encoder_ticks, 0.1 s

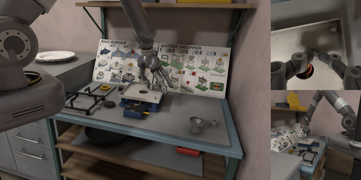R joints -8 37 -3 106 -6 27 71, 655 55 878, 23 0 -97, 29 -96 6, 6, tips 0 -16 175, 30 96 176, 0 14 178, -30 94 176. Torso joints 769. Base. Camera -9 -561 1231, 61 68 -39, 75 -66 2
1959,2473,2019,3253,1982,2356,2856,6,0,-16,175,30,96,176,0,14,178,-30,94,176,769,0,0,2048

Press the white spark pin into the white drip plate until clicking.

1960,2474,2019,3252,1982,2356,2856,11,0,-19,175,30,96,176,0,17,178,-30,94,177,769,0,0,2048
